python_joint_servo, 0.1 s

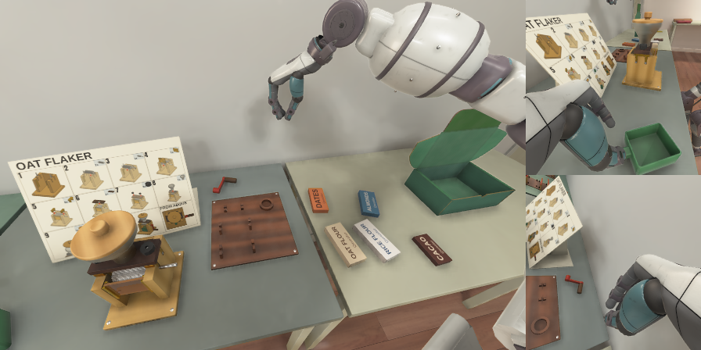R joints 111 78 -66 112 91 -70 5, 668 -386 314, 2 -2 -100, 87 50 0, 4, tips 21 46 153, 30 70 154, 6 71 155. L joints 107 61 -91 66 135 -90 -64, 675 459 83, -47 -14 -87, -26 96 -2, 23, tips 21 -28 154, 22 -88 155, 9 -54 93. Torso joints 433. Base. Head -30 41. Camera 211 -42 566, 65 -38 -66, -51 -86 0
right.servo_j([1.945, 1.355, -1.158, 1.962, 1.584, -1.218, 0.087])
right.gripper.move(0.004)
right.move_thumb(0.021, 0.046, 0.153)
right.move_index(0.030, 0.070, 0.154)
right.move_middle(0.006, 0.071, 0.155)
left.servo_j([1.861, 1.064, -1.584, 1.159, 2.349, -1.576, -1.122])
left.gripper.move(0.023)
left.move_thumb(0.021, -0.028, 0.154)
left.move_index(0.022, -0.088, 0.155)
left.move_middle(0.009, -0.054, 0.093)
torso.move(0.433)
base.move(0.000, 0.000, 0.000)
head.move(-0.531, 0.722)

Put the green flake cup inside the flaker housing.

right.servo_j([1.944, 1.357, -1.158, 1.962, 1.586, -1.217, 0.086])
right.move_thumb(0.021, 0.045, 0.153)
right.move_index(0.030, 0.069, 0.154)
left.servo_j([1.831, 1.050, -1.581, 1.118, 2.335, -1.585, -1.155])
left.move_middle(0.008, -0.054, 0.094)
